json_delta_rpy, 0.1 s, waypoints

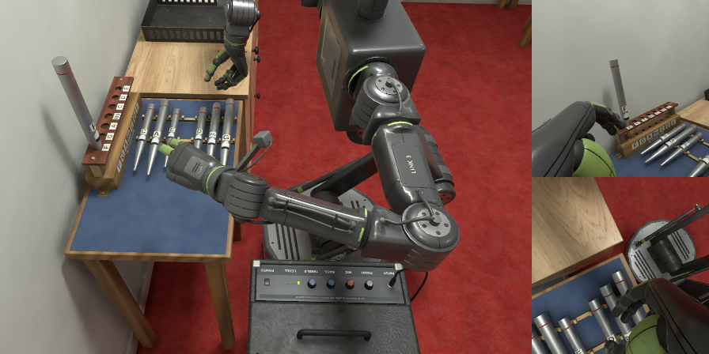R 390 -96 950, 72 20 -67, -61 -27 -74, 29, tips 15 25 124, 24 69 125, 6 69 125, -10 40 66, -21 39 59. L 442 276 1050, 14 -63 -76, -82 36 -45, 69, tips 15 -5 124, 24 -88 126, 6 -89 125, -10 -40 66, -21 -39 60. Base. Camera 356 858 1717, -8 -61 -79, -99 11 1

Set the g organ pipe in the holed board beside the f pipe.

{"right": {"position": {"x": -45.7, "y": -27.2, "z": -37.0}, "rotation": {"roll": 8.8, "pitch": 11.1, "yaw": -8.2}, "thumb": {"thumb_x": 0.1, "thumb_y": -0.6, "thumb_z": 0.0}, "index": {"index_x": 0.0, "index_y": -0.3, "index_z": 0.0}, "middle": {"middle_x": 0.0, "middle_y": 0.4, "middle_z": 0.0}, "ring": {"ring_x": -0.1, "ring_y": -0.6, "ring_z": -0.5}, "little": {"little_x": -0.4, "little_y": 0.0, "little_z": 0.1}}, "left": {"position": {"x": 0.3, "y": 0.5, "z": 0.4}, "rotation": {"roll": 0.7, "pitch": 0.0, "yaw": 0.5}, "grip": 0.72, "thumb": {"thumb_x": 0.1, "thumb_y": -0.1, "thumb_z": 0.0}, "middle": {"middle_x": 0.0, "middle_y": -0.3, "middle_z": 0.0}, "ring": {"ring_x": -0.1, "ring_y": 0.0, "ring_z": -0.4}, "little": {"little_x": 0.2, "little_y": 0.0, "little_z": 0.0}}, "base": {"forward": -0.3, "left": 0.2, "turn_left": 0.0}}
